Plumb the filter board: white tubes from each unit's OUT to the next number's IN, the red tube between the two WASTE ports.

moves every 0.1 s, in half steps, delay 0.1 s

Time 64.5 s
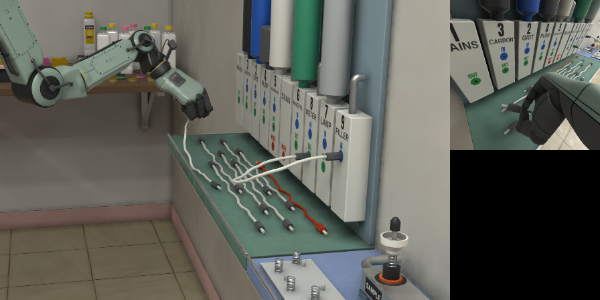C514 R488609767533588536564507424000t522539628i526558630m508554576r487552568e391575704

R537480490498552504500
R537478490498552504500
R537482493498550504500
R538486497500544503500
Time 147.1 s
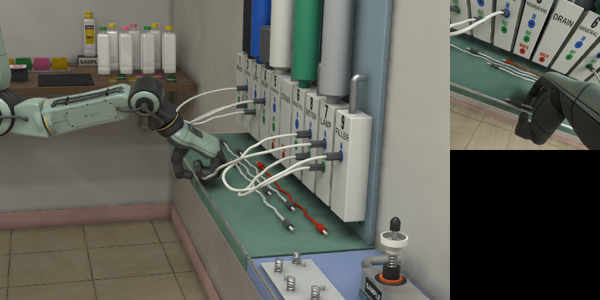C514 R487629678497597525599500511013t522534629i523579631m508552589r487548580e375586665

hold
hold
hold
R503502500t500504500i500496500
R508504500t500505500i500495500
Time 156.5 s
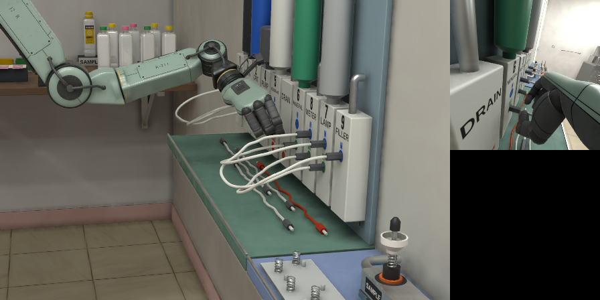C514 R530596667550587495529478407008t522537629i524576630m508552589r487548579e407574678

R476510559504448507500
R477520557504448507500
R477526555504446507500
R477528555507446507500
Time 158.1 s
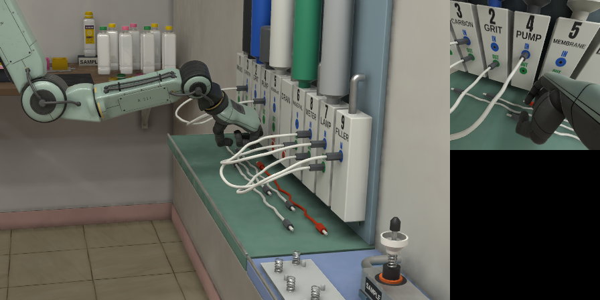C514 R510618716489589544596499527008t522537629i524576630m508552589r487548579e404577671

R498516504501486504500
R500508500
hold
hold
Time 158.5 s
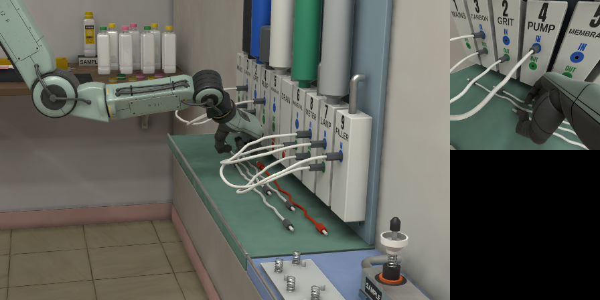C514 R509621717483588544593500536008t522537629i524576630m508552589r487548579e407575670

R500508500
R500518500
R500528500503500500500
R497534500
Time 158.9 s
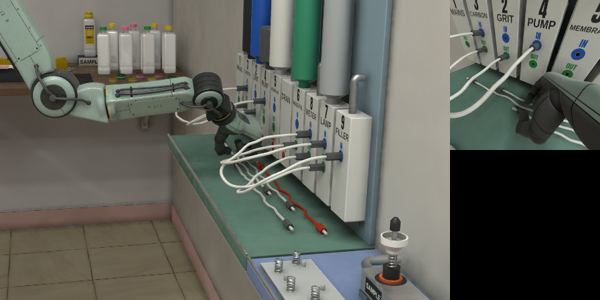C514 R509625717483588544593500536008t522537629i524576630m508552589r487548579e407575670

R489526497
R476514495
R466506493
R463502490
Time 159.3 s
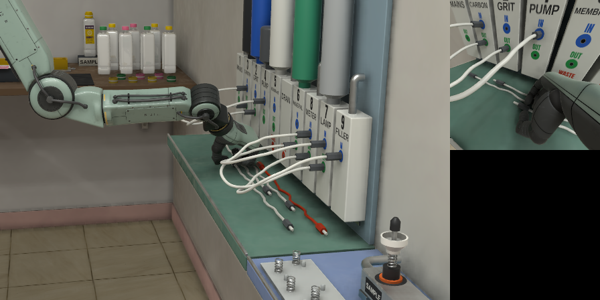C514 R505629716483588545593500536008t522537629i524576630m508552589r487548579e402578670

R478502485
R496502482
R510504479
R515504481
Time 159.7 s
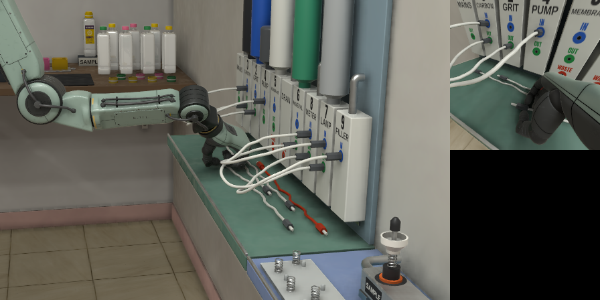C514 R502629713483588545593500536008t522537629i524576630m508552589r487548579e400579668

R510506488
R504508496
hold
hold
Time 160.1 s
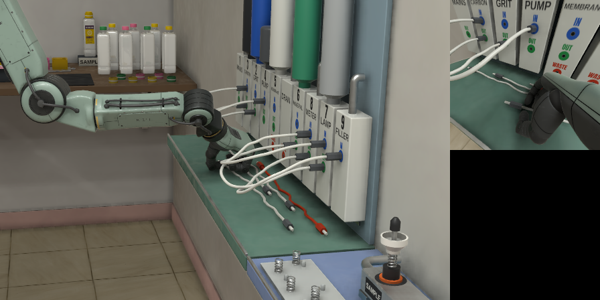C514 R504631711483588545593500536008t522537629i524576630m508552589r487548579e401578668

R500500500
hold
Rt500501500i500498500
R500502500t500505500i500495500
R500504500
R500504500i500495500
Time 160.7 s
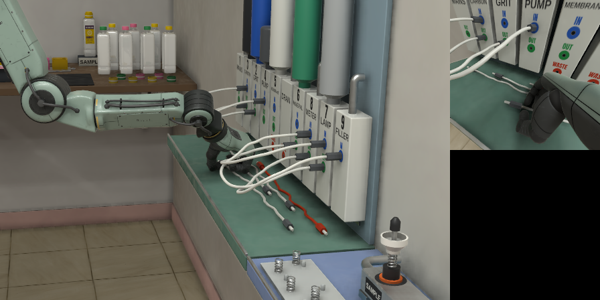C514 R504631711483588545593500536002t522540629i524572631m508552589r487548579e401578668

Rt500502500i501495500
Rt500502500i501495500
Rt500503500i501495500
Rt500504500i500495500
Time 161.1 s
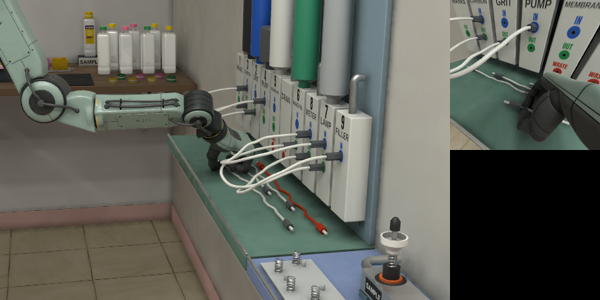C514 R504631711483588545593500536000t523543629i525566631m508552589r487548579e401578668

Rt500504500i501495500
Rt500505500i501495499
R500502500t500503498i500497498
R499496501t500506497i500494497m500500498r500500498
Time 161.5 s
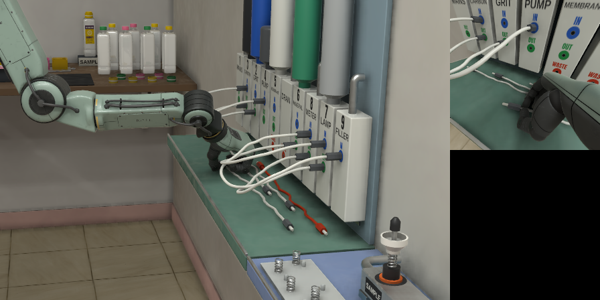C514 R504631710483588545593500536000t523544630i525564632m508552589r487548579e401578668

R499486501t500509495i501491495m500500496r500500496
R501476501t501508496i502492496
R500472500t500506497i501495497m500500496r500500496
R500482500t500505497m500500496r500500497
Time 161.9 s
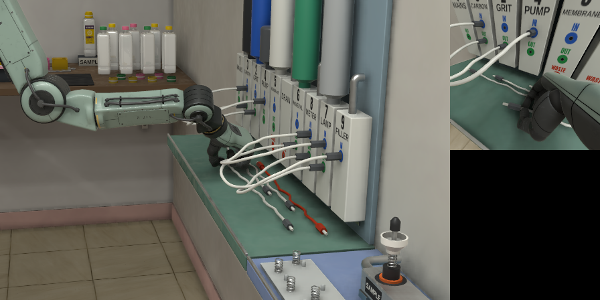C514 R504626711483588545593500536000t523544630i525563631m508552584r487549574e401578668

R500494500m500500496r500500497
Rm500500496r500501497
Ri501496498m500501497
Rr500501498
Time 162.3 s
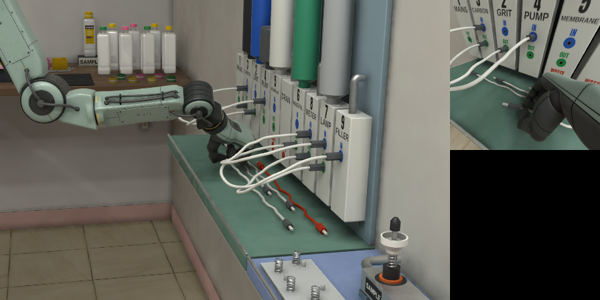C514 R504626711483588545593500536000t523544629i525563631m508553579r487549571e401578668

R499492499500502500500r500501499
R497484497501506501500
R488466487504516504500
R477444475507526507500
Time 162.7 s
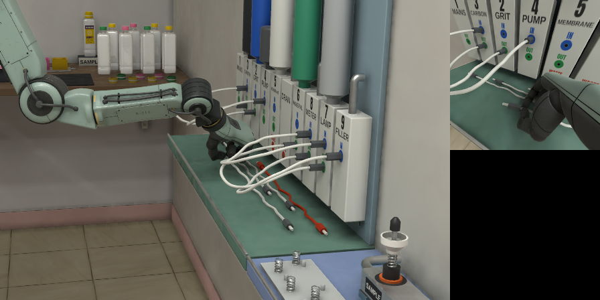C514 R503622710484587547595501530000t523544630i525563631m508553579r487550570e398579668

R464426465511530509500i501495497
R454414463514530509500t500507497m500500499r500501499
R451408477514534509500i501494497m500500498r500501498
R450410500514536509500t500508496i501493496
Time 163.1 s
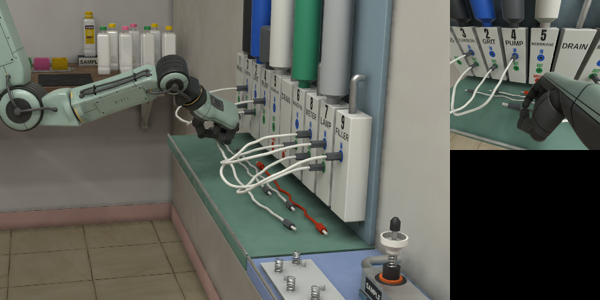C514 R494604703492581558600505506000t523544630i525563631m508553578r487551569e386583666

R459420536511538509500t500509496m500501498
R470434567507540510500i501492495
R479450586505538509500t501509495
R485464592501534507500r500501499
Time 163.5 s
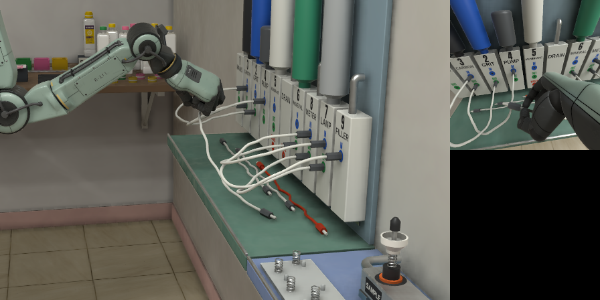C514 R488589716506578563597511477000t522544630i525563631m508554576r487551568e379585670

R490474592500534506500
R493478592500532506500
R495482593501532507500
R497486599500534508500
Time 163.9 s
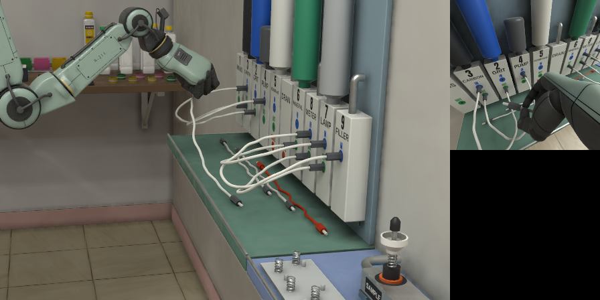C514 R486584738519579559585516450000t523544629i525563631m508554576r487552567e383583679

R497488605497534508500
R498492609497536508500
R500496610500536508500
R501500609500536508500
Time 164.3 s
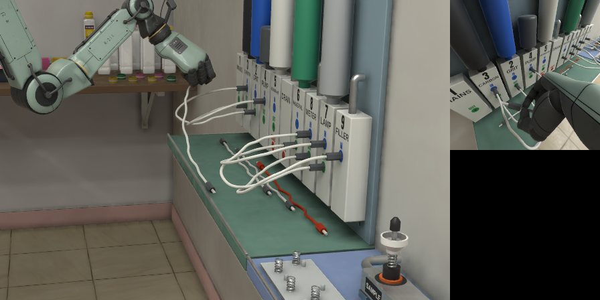C514 R486582762530581551567520429000t523544629i525563631m508554576r487552567e392577698

R503506605500536508500
R505518589503534509500
R506528577503530509500
R510538563504530510500
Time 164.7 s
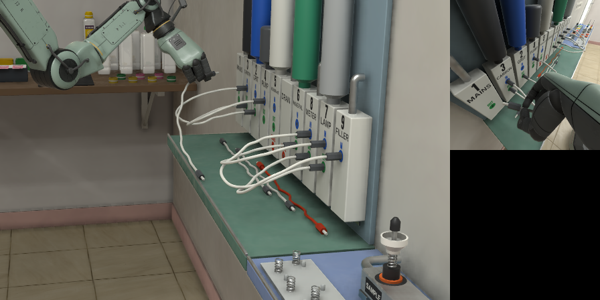C514 R488587781537582543546525414000t523544629i525563631m508554576r487552567e399565716

R514552544507530510500
R518566530507528510500
R522566518508528509500
R527556508508530509500
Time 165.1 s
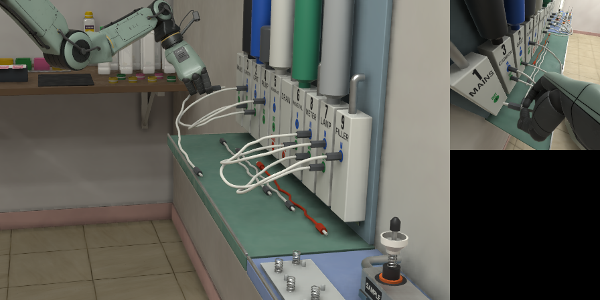C514 R492599787540583539526531409000t522544629i525563631m508554576r487552567e405556725

R527536502507524507500
R520514501504514504500
R508502500
Rt501508496i502493496
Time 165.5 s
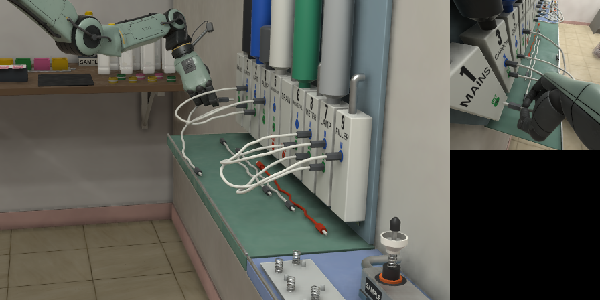C514 R496604788542583537514534407000t522544629i525563631m508554576r487552567e410549729

Rt500506497i501495497
Rt500505498i501496498m500499501r500499501
Rm500499502r500499502
hold
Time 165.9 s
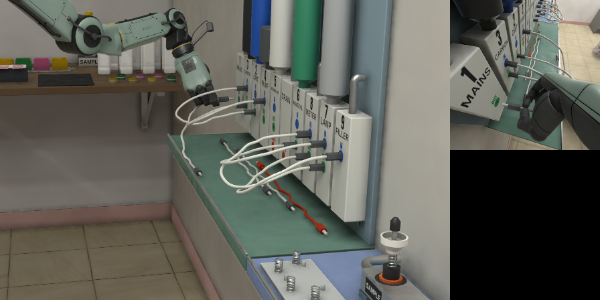C514 R496604788542583537514534407000t523544630i525564632m508554577r487551568e410549729

hold
R503500500503502503500m500500501
R507500502508506509500r500499501
R511500503518510516500
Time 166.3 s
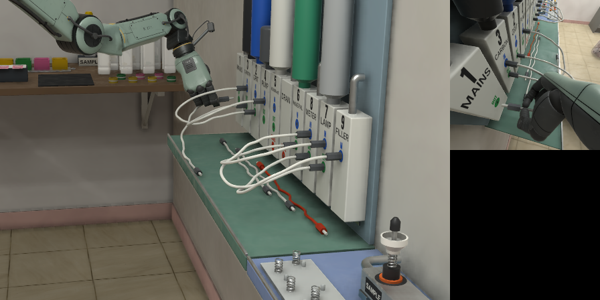C514 R497604788540583538511537408000t523544630i525564632m508553578r487551569e411548729

R516500502524510519500i500495497
R516500502517506515500
R516498502507504504500t500506497i501494497m500500499r500501499
R517498503502502496500i501495497
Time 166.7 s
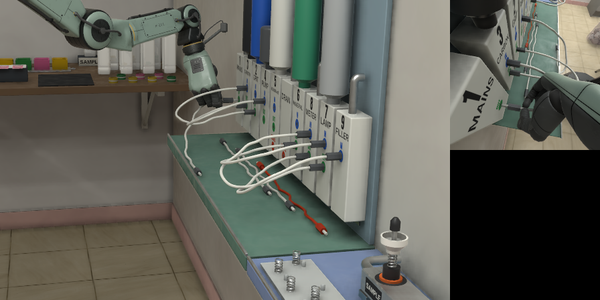C514 R500604789535582546502549413000t522544630i525564632m508553578r487551570e416545728

R518500505503500492500t500505497
R524500505502498493500
R530498505t501506497i501494497
R530498505501500499500
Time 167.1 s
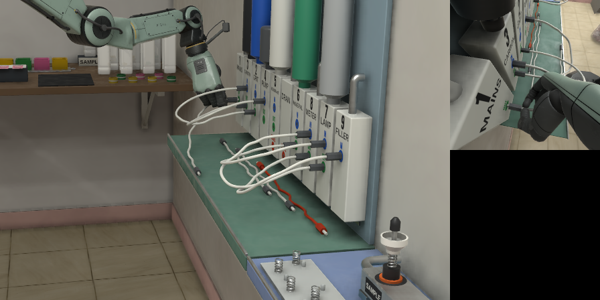C514 R503604790537580547504549413000t521544629i525564631m508553578r487551569e418542728

R531496507t502507497i502492497m500500499r500500499
R528498506i502492497
R529498508t502508496i502491496m500501499
Rm500501499
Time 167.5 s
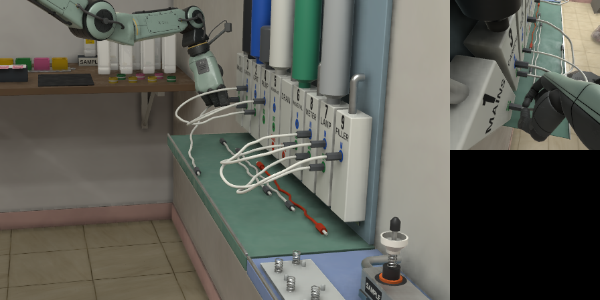C514 R504604790538580547504549413000t522545629i526565631m508554577r487551568e419540729

R532496505r500501499
Rt501508497
hold
R530496505
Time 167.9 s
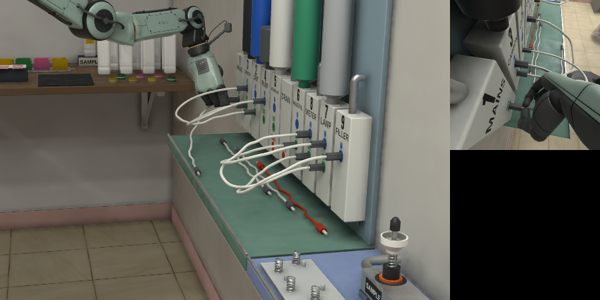C514 R504604790538580547504549413000t522545628i526565630m508554576r487552567e419540729

R516496502t501504498i500495498m500499503r500498503
R501496499t501498499i499503499m500498509r500497508
R500498497t500493500i498510500m500499508r500499508
R500500497t501493500i498510500m499500507r500498508
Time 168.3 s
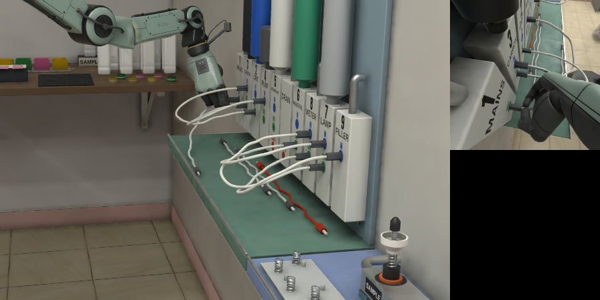C514 R504604790539579547504550413000t521543628i525569630m508552584r487550574e418543728

R497498500t502493501m499500506r500499505
Rt502495501i500502500m500500503
R500500503t501496501m500500502
R500500500t500497500i500503500m500500501r500500501
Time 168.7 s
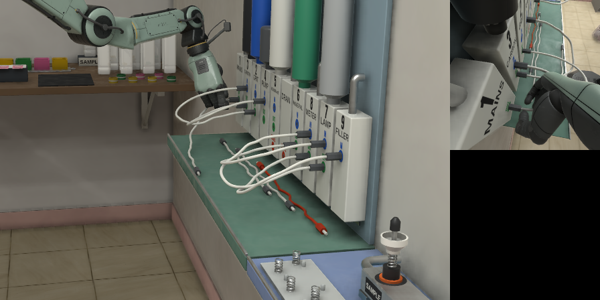C514 R504604790538579547504550413010t523535629i524576631m508552589r487549579e417543728

R499494496
R497484491497498500500
R495472486494494500500
R486456485489484500500
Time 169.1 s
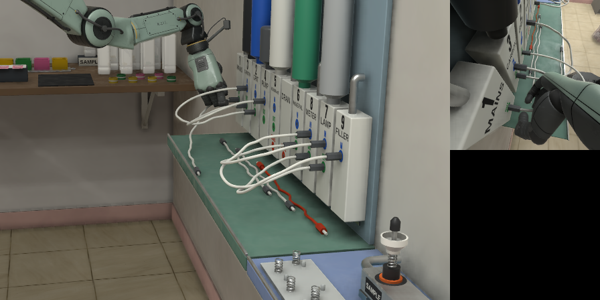C514 R503600788537580547506548413012t523534628i524578631m508552589r487548580e417545727

R473434489476470498500
R462424483468462495500
R457430466466460493500
R461450444465460495500
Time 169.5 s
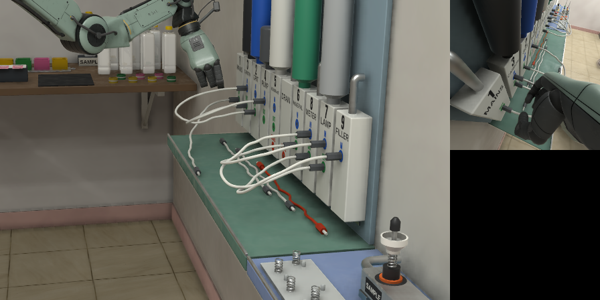C514 R495586783529588538531529409013t523534628i524578631m508552589r487549580e411551726

R470470419468460498500
R476490405467460501500
R479500396469460502500
R479506396470460503500
